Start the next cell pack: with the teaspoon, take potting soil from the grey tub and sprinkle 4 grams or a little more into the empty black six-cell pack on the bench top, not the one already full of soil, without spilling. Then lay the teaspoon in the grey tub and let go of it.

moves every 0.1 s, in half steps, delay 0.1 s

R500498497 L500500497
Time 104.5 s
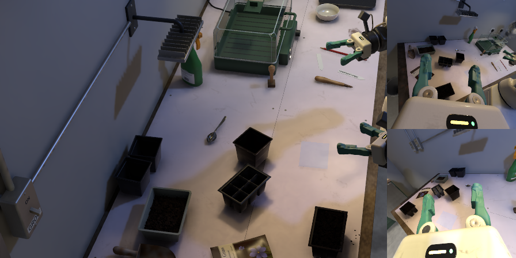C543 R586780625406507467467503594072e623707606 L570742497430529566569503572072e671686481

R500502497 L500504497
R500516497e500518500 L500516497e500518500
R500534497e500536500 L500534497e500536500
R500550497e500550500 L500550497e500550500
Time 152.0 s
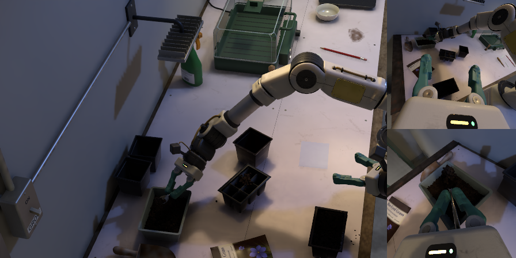C543 R465829539439547437429501570004e559756573 L570764497430529566569503572072e671708481

hold
hold
hold
hold
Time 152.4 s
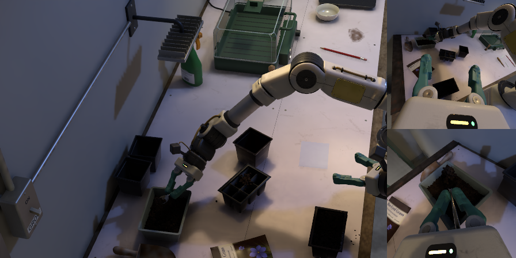C543 R465829539439547437429501570004e559756573 L570764497430529566569503572072e671708481

hold
hold
hold
hold
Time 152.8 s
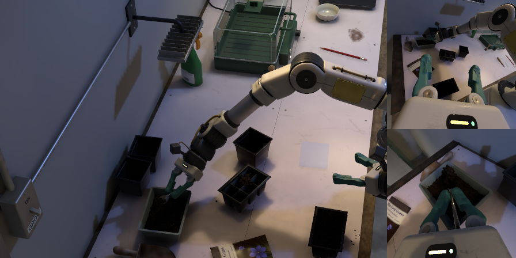C543 R465829539439547437429501570004e559756573 L570764497430529566569503572072e671708481

hold
hold
hold
hold
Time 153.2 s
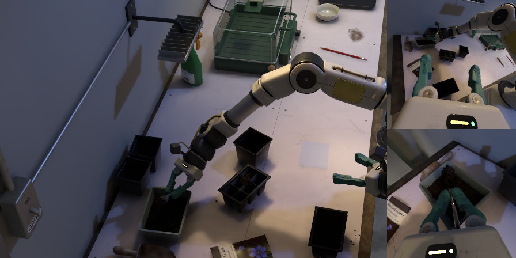C543 R465829539439547437429501570004e559756573 L570764497430529566569503572072e671708481

hold
hold
hold
hold
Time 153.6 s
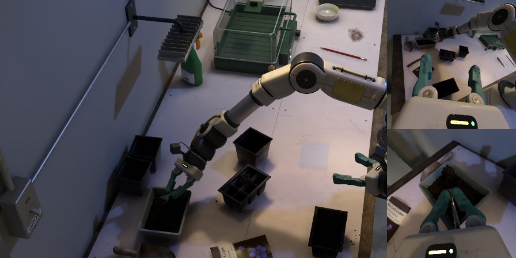C543 R465829539439547437429501570004e559756573 L570764497430529566569503572072e671708481

hold
hold
hold
hold
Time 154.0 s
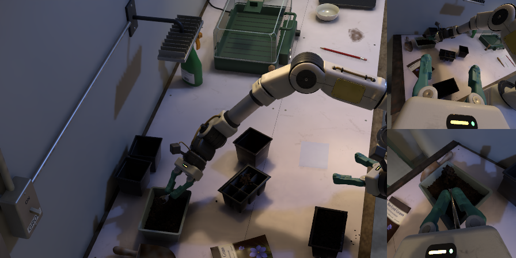C543 R465829539439547437429501570004e559756573 L570764497430529566569503572072e671708481

hold
hold
hold
hold
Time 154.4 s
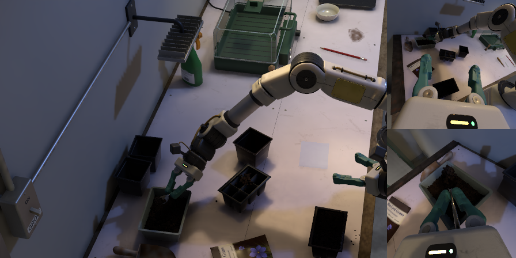C543 R465829539439547437429501570004e559756573 L570764497430529566569503572072e671708481

hold
R508494501
R514492502
R522490505
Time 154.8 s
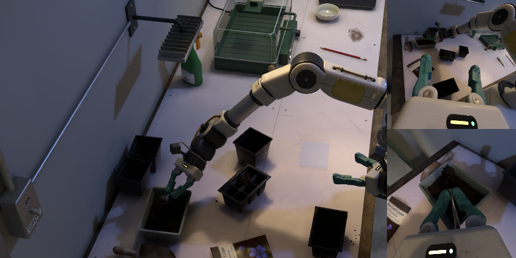C543 R466828539438547437429501570004e560755574 L570764497430529566569503572072e671708481

R531488506
R544488511
R557486513
R568488517
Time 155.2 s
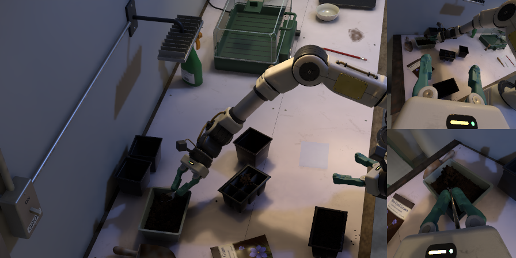C543 R472827541438547437429501570004e563749577 L570764497431529566569503572072e671708481

R575492520
R582494522e538462531
R584496522
R587498522
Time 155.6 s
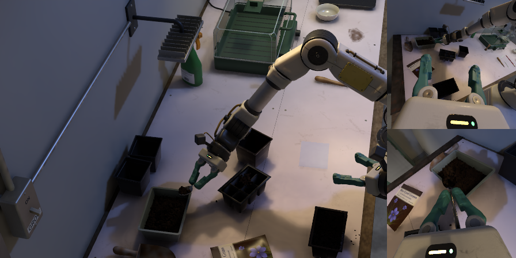C543 R485826545438547437429501571004e570741583 L570764497431529566569503572072e671708481

R589498521
R589500521
R589498521
R586498521
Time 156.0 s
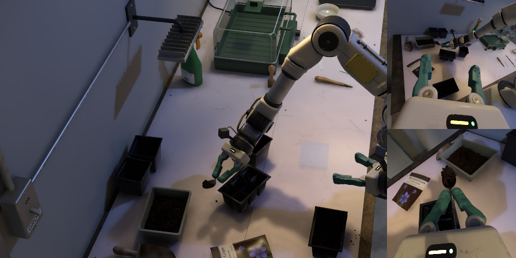C543 R502826550438547437429501571004e577734586 L570764497431529566569503572072e671708481

R584498522500500497500e537474514
R576498518504500492500
R567496516507500487500
R553496511512502483500
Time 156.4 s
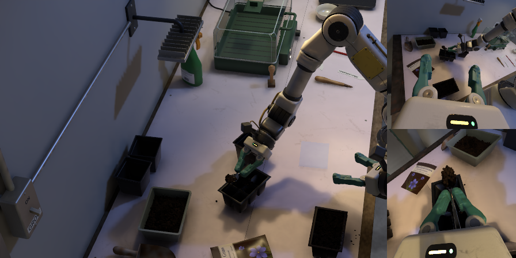C543 R518825554440551438429502571004e584728586 L570764497430529566569503572072e671708481

R540494509514504476500
R528494503518502468500
R518492501518502462500
R512490498520502461500
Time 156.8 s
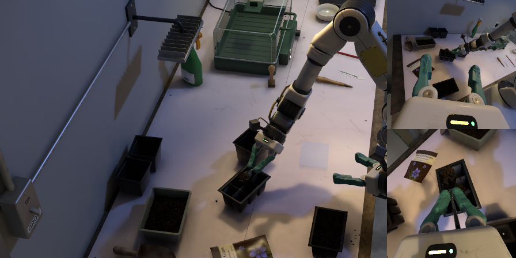C543 R524825555448564444431507572004e588721579 L570764497430529566569503572072e671708481

R506490498517502461500
R503490500516502459500
R500490500515502458500
R497490500515500458500
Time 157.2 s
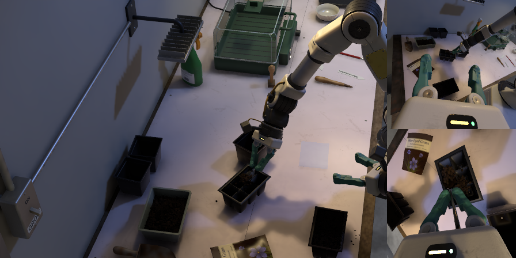C543 R525823555466581453435516574004e588718570 L570764497430529566569503572072e671708481

R496492498515500458500
R496492498515500458500
R496492498515500458500
R493490498515500458500
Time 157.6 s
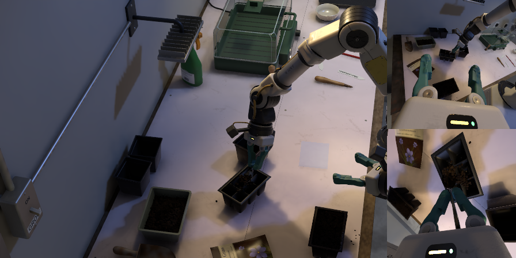C543 R524822555490591460441526576004e583720564 L570764497430529566569503572072e671708481

R492490496513500459500e457528465
R492490496513500459500e455534457
R492488496513500459500e451542452
R491488495514500460500e452548456
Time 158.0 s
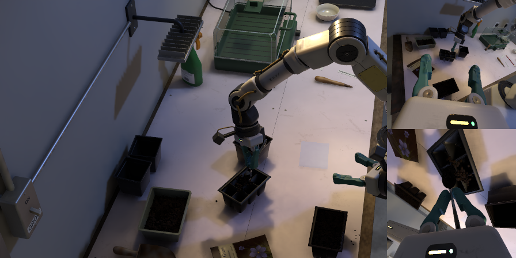C543 R522821555515594469449535579004e575726556 L570764497430529566569503572072e671708481

R491488495513500462500e453552461
R493492495509500467500e458550467
R495494497507498474500e465546472
R496496495505498481500
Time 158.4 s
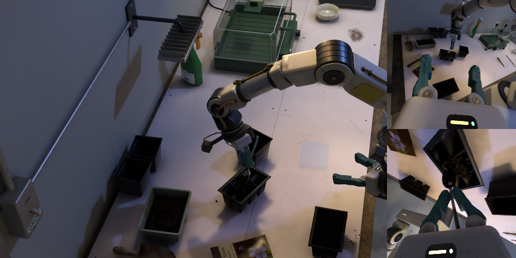C543 R520819554539589477459539582004e568735549 L570764497430529566569503572072e671708481

R497496497503500488500
R502498499502500493500e491516492
R503498500500500497500e495508491
hold
